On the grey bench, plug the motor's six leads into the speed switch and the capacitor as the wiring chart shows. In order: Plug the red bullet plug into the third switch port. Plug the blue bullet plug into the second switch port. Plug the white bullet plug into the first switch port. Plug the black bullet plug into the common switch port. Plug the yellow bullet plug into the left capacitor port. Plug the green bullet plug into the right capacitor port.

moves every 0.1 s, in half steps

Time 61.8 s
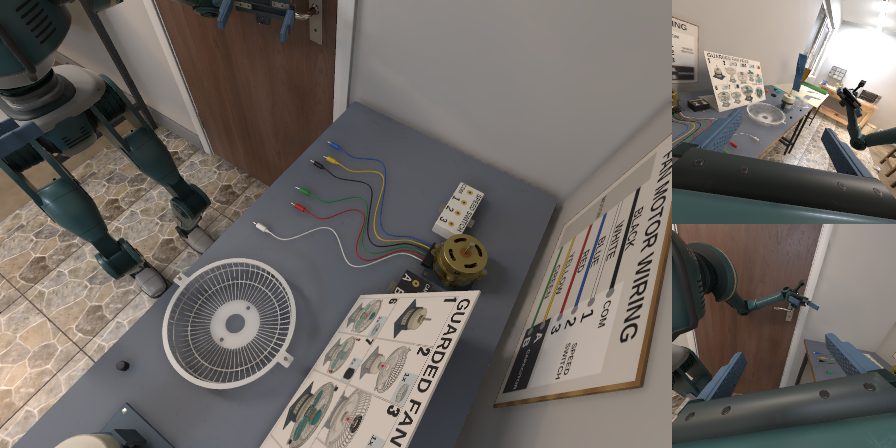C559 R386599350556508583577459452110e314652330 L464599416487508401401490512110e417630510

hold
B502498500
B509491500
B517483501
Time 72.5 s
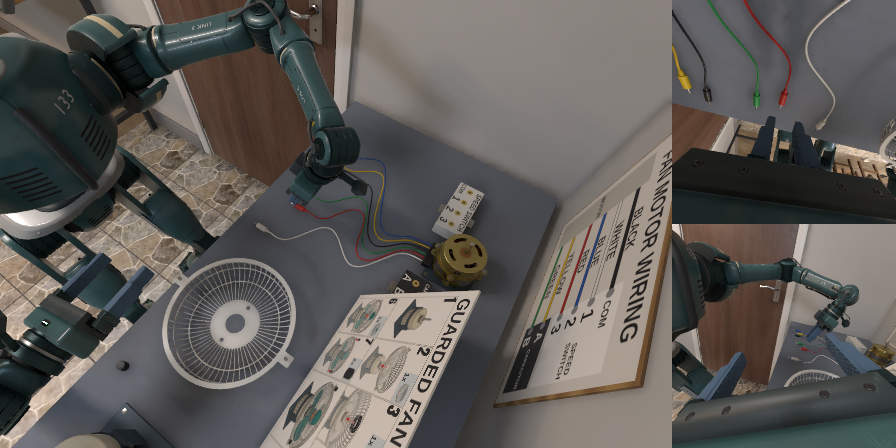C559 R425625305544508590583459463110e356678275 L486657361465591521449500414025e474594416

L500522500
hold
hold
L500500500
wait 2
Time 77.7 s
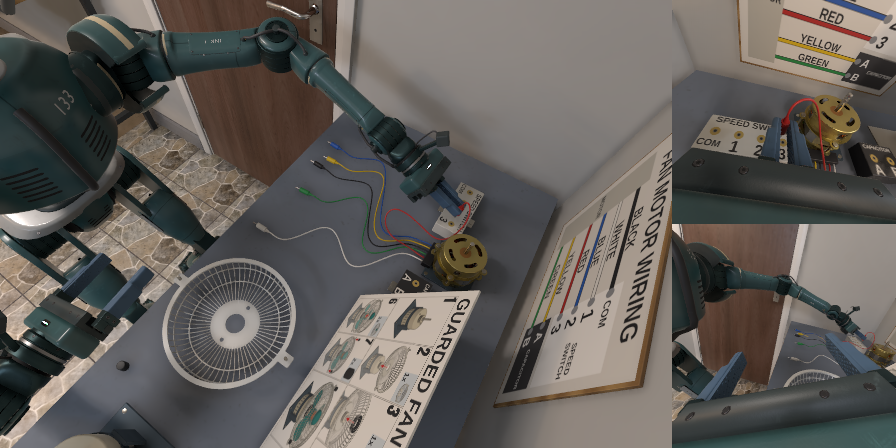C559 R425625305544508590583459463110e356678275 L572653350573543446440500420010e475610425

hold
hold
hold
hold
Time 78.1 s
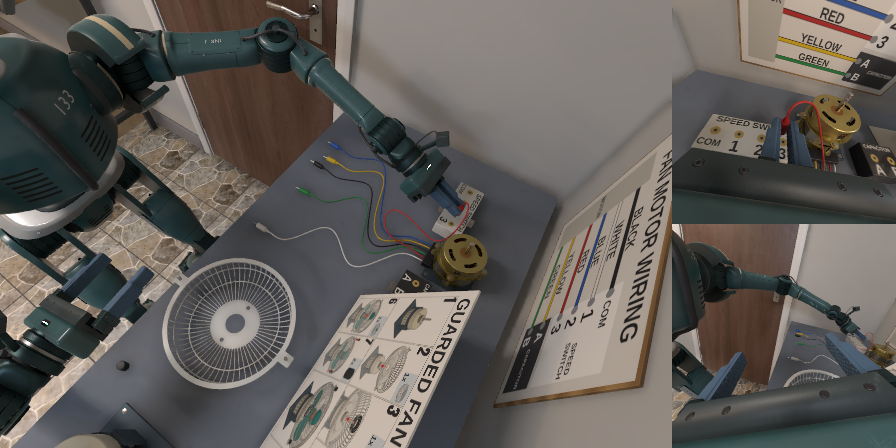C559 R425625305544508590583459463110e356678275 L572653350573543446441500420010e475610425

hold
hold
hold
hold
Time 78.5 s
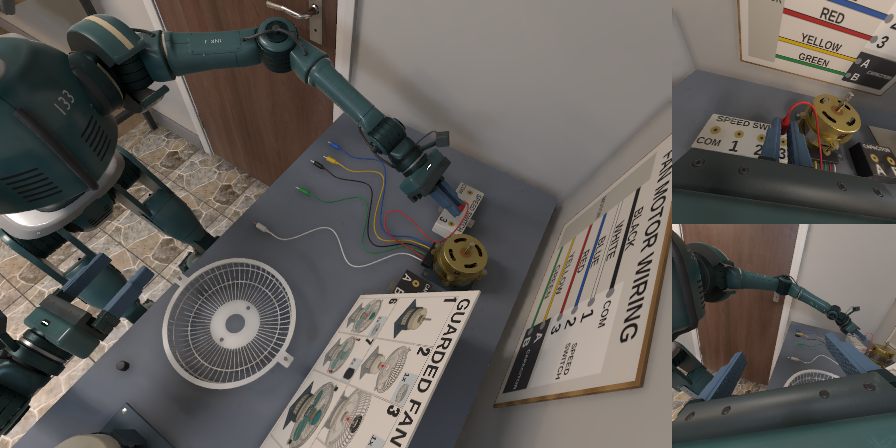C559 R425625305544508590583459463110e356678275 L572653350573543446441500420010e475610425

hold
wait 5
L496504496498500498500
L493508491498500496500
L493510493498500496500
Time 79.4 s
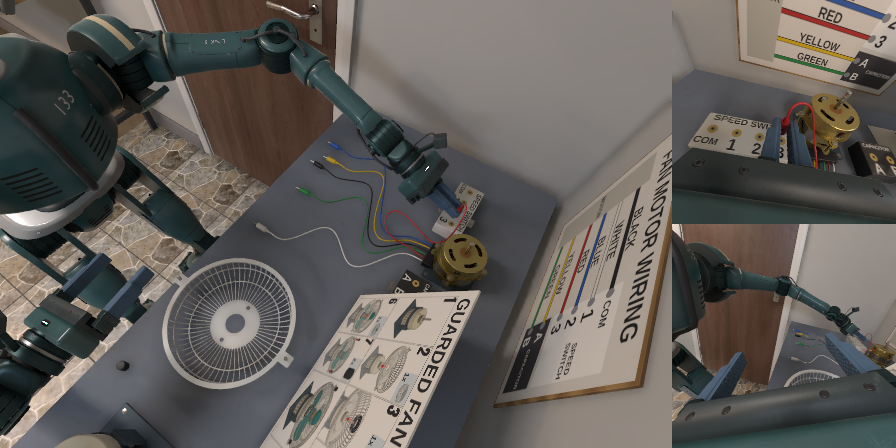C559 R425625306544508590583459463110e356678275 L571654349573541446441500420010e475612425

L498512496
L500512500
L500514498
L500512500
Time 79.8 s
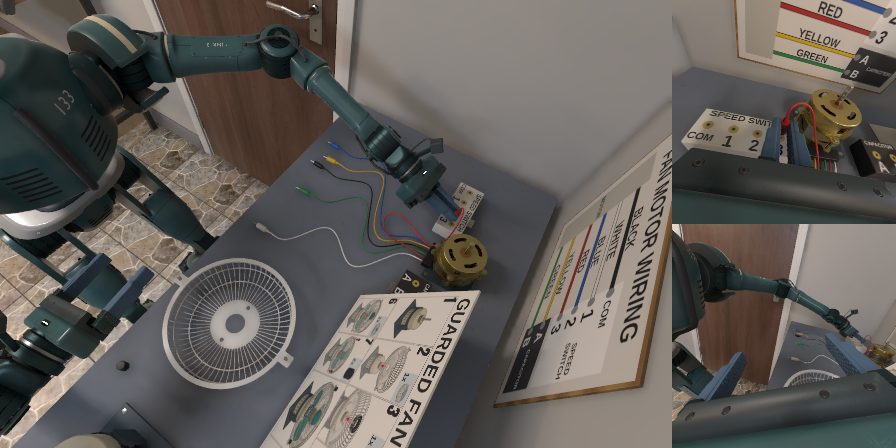C559 R425625305544508590583459463110e356678275 L571656348574540446441500420010e475615425

L500512500
hold
hold
hold
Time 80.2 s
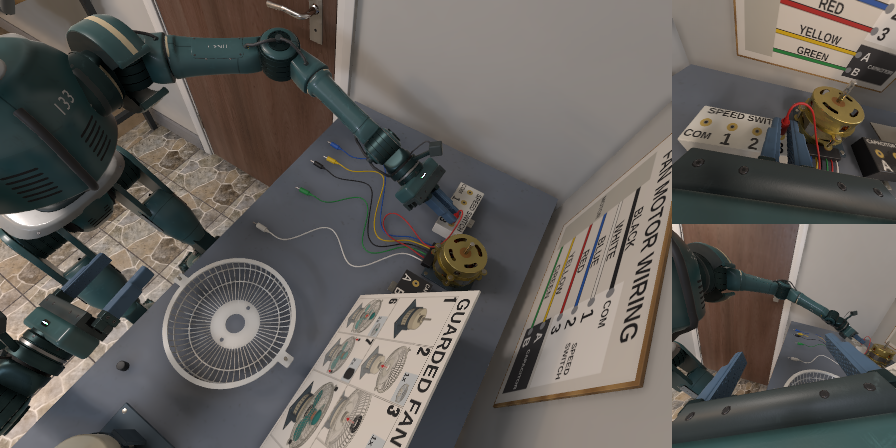C559 R425625305544508590583459463110e356678275 L571658348574540445440500420010e475616425

L500510502
L500518502
L500524502
L500526502e500508496
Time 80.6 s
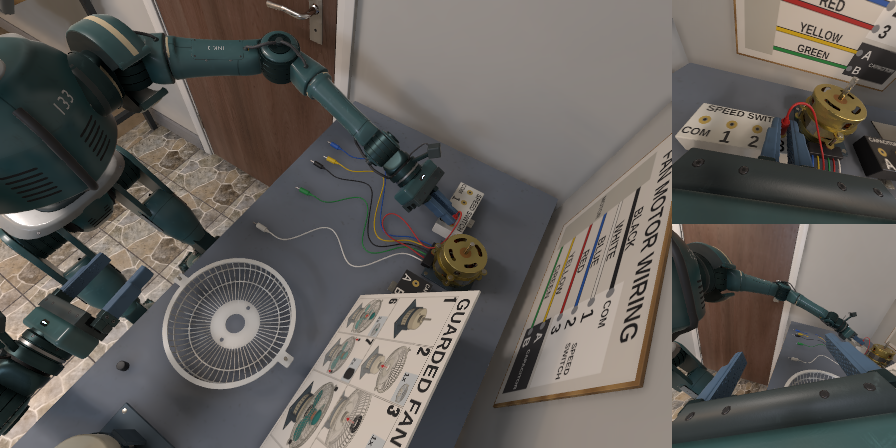C559 R424625306544508590583459463110e356678275 L571659348574539445440500420010e475618425

hold
L500522502
hold
hold
L500508502
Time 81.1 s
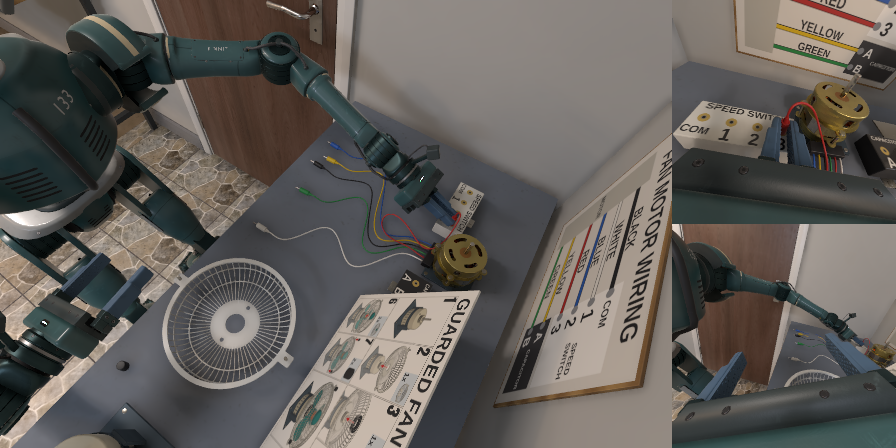C559 R424625306544508590583459463110e356678275 L571660348574539445440500420010e475618425

L500502502
L500498502
L500496502
hold
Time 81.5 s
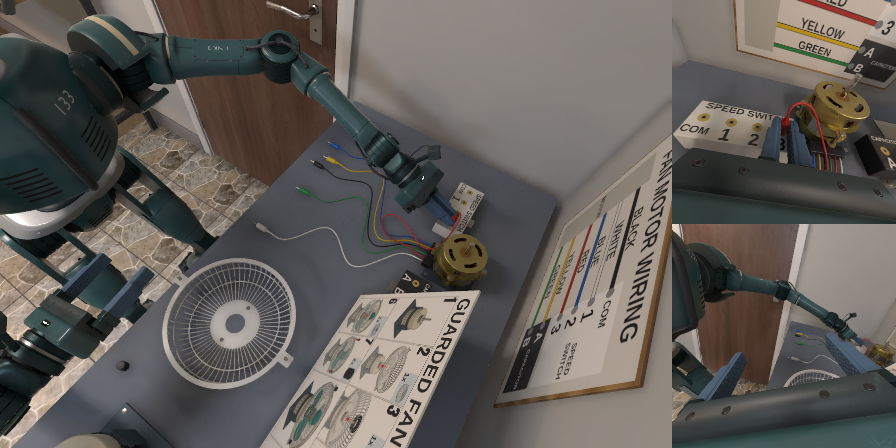C559 R425625305544508590583459463110e356678275 L571660348573540445440500420010e475617425

hold
hold
L500496502500498500515
L500496502500498500510
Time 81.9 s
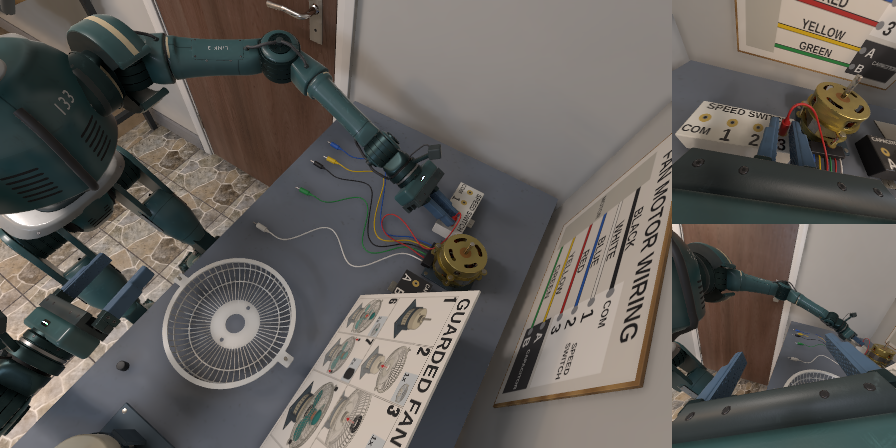C559 R425625306544508590583459463110e356678275 L571660349574541446441500419020e475617425

L498498500500500500500
L500500500
L494496505
L481488514
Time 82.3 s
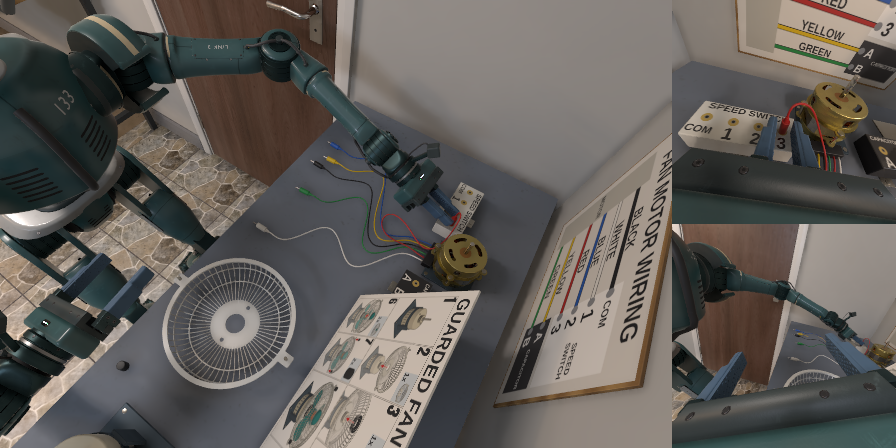C559 R425625305544508590583459463110e356678275 L570659349574541446441500419020e475617426

L468482525502500504500
L461478532507500509500
Re500500500 L455480538516502519500e488442543
L448484545523502528500e485430535
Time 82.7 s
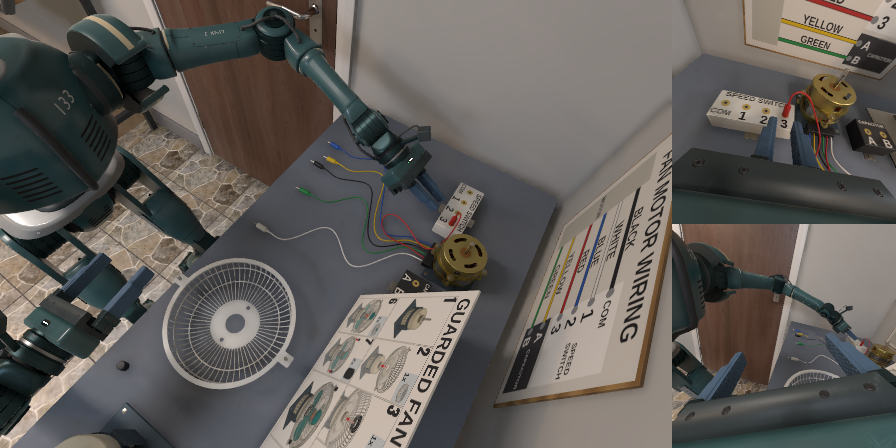C559 R425625305544508590583459463110e356678275 L561655357569552450441501419020e473611436

L444484549527502534500e483444534
L442486551528502538500
L441486554528502538505
L441486554530502537500
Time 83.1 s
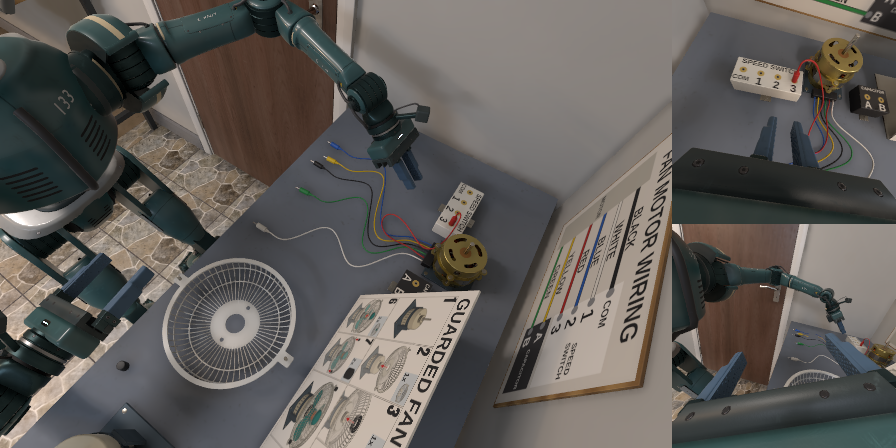C559 R425625305544508590583459463110e356678275 L549652369552577462440501420025e469602443

L443488557530502537500
L443488557530502537500
L443490559530502537500
L443492561528502538500
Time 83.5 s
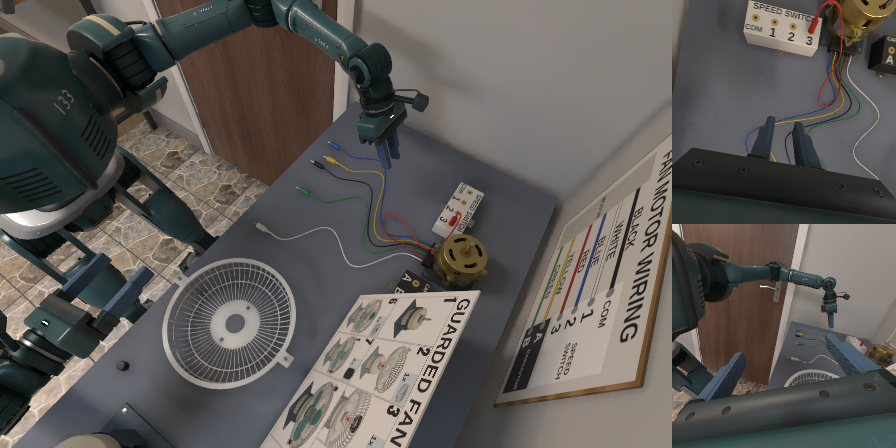C559 R425625305544508590583459463110e356678275 L536649381528594480439501421025e468598445

L443496563528500538500e499482494
L443500563530500537500e497478492
L443502563530502537500e501484490
L443508563530502537500e503496492
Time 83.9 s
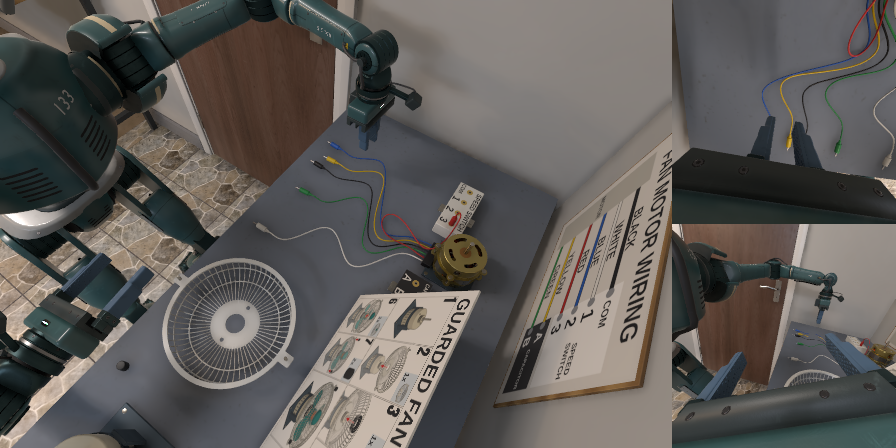C559 R425625305544508590583459463110e356678275 L524649395501600500438501421025e467594444

L445516561530500537500e503502492
L445524559530500537500
L451528553527502536500
L460530544523502530500
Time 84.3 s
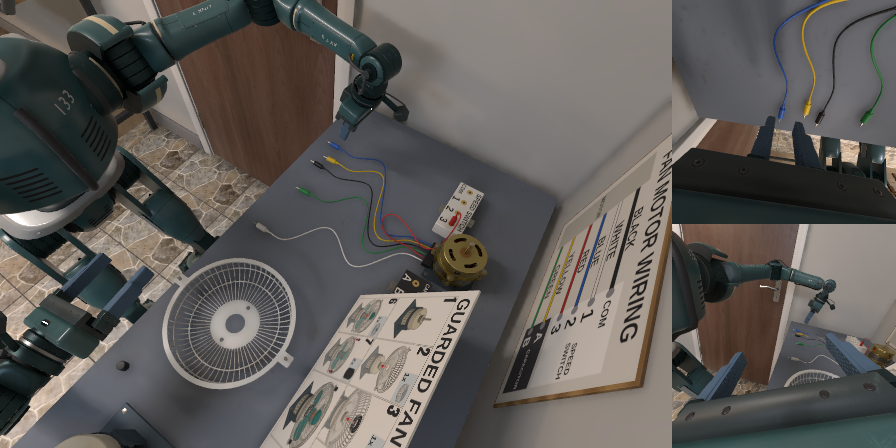C559 R425625306544508590583459463110e356678275 L512654407475595520438500422025e468596443

L469530531516500521500
L474530522509500509500
L483524514
L493512507
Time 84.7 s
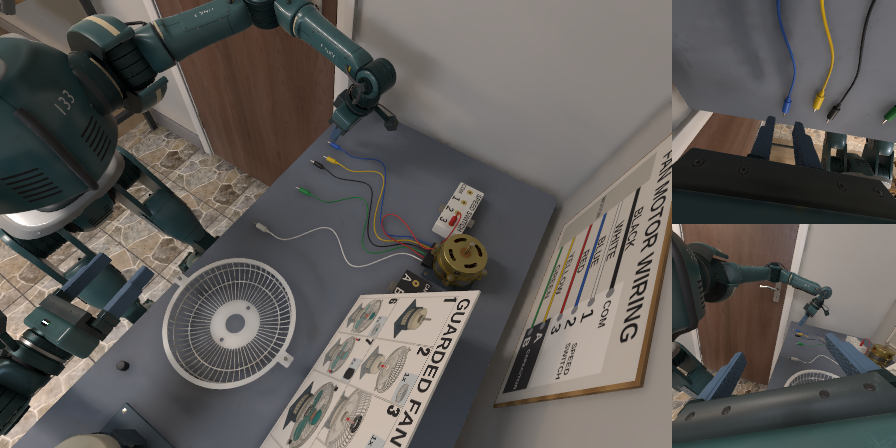C559 R425625306544508590583459463110e356678275 L508660411469591526437500422025e468598445

hold
hold
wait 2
L498512500500498502500
L496526500500496502500
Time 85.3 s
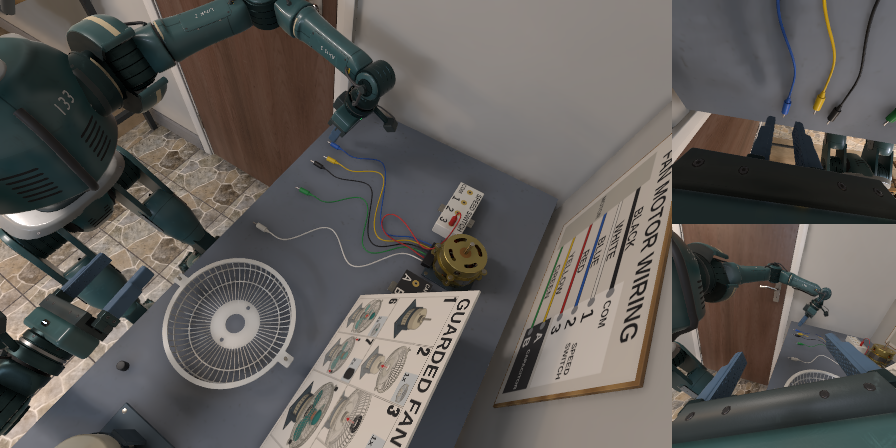C559 R425625305544508590583459463110e356678275 L507661412468591525438500421025e468599445

L496536502
L498538502500498500500
L498534500
L500526500
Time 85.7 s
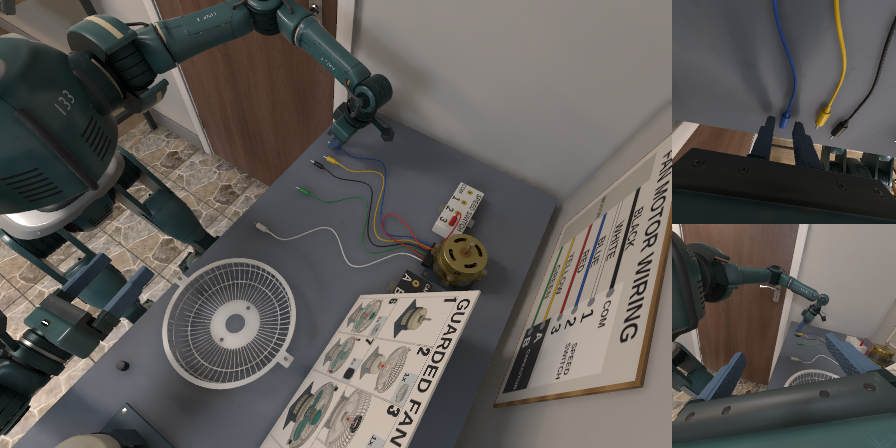C559 R425625305544508590583459463110e356678275 L507669412467591525439500421025e468601445

L500516500
L502510500
hold
hold
hold
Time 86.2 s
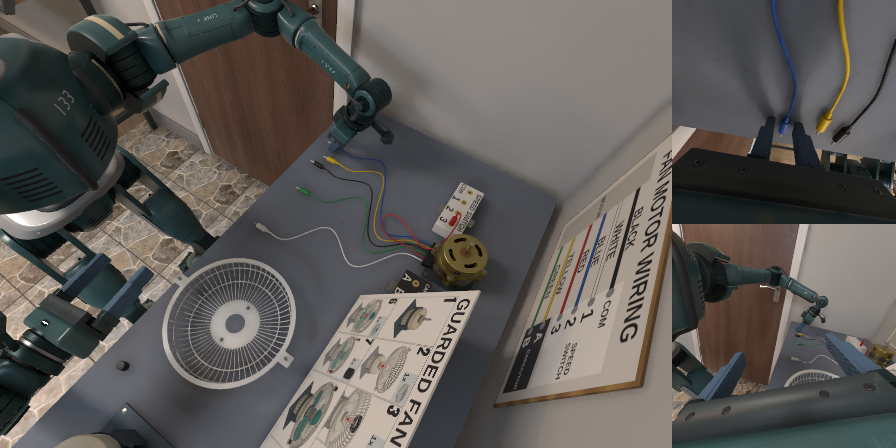C559 R425625305544508590583459463110e356678275 L507671412467591525439500421025e469602444

L500502500500500500475
hold
hold
hold
